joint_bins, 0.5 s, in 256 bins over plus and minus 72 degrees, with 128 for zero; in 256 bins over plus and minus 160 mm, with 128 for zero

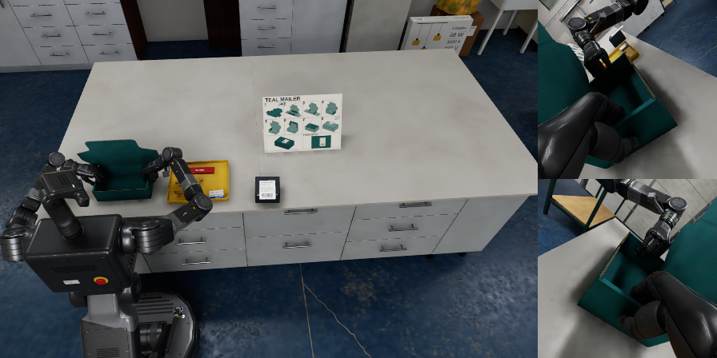R joints 56 29 -42 76 -87 79 119, 525 -100 47, 1 21 -98, 0 98 21, 4, tips 14 36 124, 21 54 125, 3 55 125, -12 56 122, -29 57 110. L joints 53 30 -35 73 92 -86 -66, 525 148 46, 0 -20 -98, 1 98 -20, 4, tips 16 -35 124, 22 -54 125, 4 -54 125, -12 -54 121, -27 -57 109. Torso joints 274. Base. Camera -705 -598 1466, 65 -5 -76, -8 -100 0

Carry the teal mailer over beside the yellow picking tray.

128 128 128 128 128 128 128 29 127 108 135 129 142 133 127 136 131 127 135 130 127 134 129 128 128 128 129 128 128 128 29 126 147 133 130 117 131 128 121 130 127 120 130 128 124 128 128 128 128 128
